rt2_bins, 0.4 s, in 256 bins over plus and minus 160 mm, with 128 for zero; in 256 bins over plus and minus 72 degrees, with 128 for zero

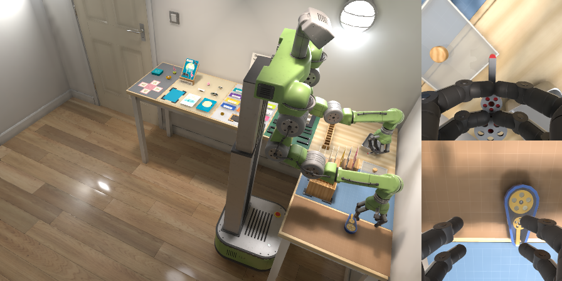R 527 -200 89, 0 0 -100, -100 5 0, 64, tips 18 -40 147, 18 40 146, -18 40 147, -18 -40 146. L 561 301 88, 0 0 -100, -62 79 0, 0, tips 18 8 130, 18 -5 130, -18 -9 133, -18 9 133. Base. Camera 115 -1233 1301, -25 69 -68, 93 37 3

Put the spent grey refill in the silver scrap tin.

0 128 128 128 128 128 128 126 128 128 128 128 128 128 128 128 128 128 128 128 129 199 115 128 129 171 255 128 128 128 128 128 128 128 128 128 128 128 128 128 128 128
